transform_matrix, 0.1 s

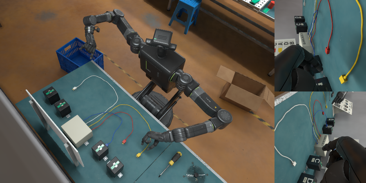R 400 -402 194, 71 0 -71, 1 100 0, 72, tips 15 -12 123, 15 106 124, 6 43 74, -10 40 67, -22 39 60. L 528 330 80, 71 0 -70, 0 100 0, 16, tips 15 -25 125, 15 -69 126, 7 -43 74, -10 -40 66, -21 -40 59. Base. Camera 943 493 1221, -47 -34 -82, -70 70 11
right matrix: -0.706 0.006 0.708 0.400 0.005 1.000 -0.003 -0.402 -0.708 0.001 -0.706 0.194; gripper: 0.072; thumb: 0.015 -0.012 0.123; index: 0.015 0.106 0.124; middle: 0.006 0.043 0.074; ring: -0.010 0.040 0.067; little: -0.022 0.039 0.060
left matrix: -0.705 -0.001 0.709 0.528 -0.001 1.000 0.001 0.330 -0.709 0.000 -0.705 0.080; gripper: 0.016; thumb: 0.015 -0.025 0.125; index: 0.015 -0.069 0.126; middle: 0.007 -0.043 0.074; ring: -0.010 -0.040 0.066; little: -0.021 -0.040 0.059
base: 0.000 0.000 0.000

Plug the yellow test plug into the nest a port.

right matrix: -0.707 0.006 0.708 0.400 0.006 1.000 -0.003 -0.402 -0.708 0.002 -0.707 0.194; little: -0.021 0.039 0.060
left matrix: -0.705 0.016 0.709 0.535 0.012 1.000 -0.011 0.329 -0.709 0.001 -0.705 0.069; index: 0.016 -0.069 0.125; middle: 0.007 -0.043 0.075; little: -0.022 -0.040 0.058
